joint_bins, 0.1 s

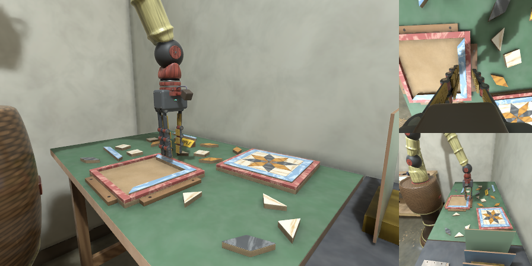R joints 6 20 37 97 0 25 -99, 536 -50 881, 1 0 -100, 100 7 0, 34. Torso joints 288. Camera 205 -588 1059, 62 76 -20, 77 -63 0

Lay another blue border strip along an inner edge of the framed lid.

121 131 125 122 128 134 135 65 128
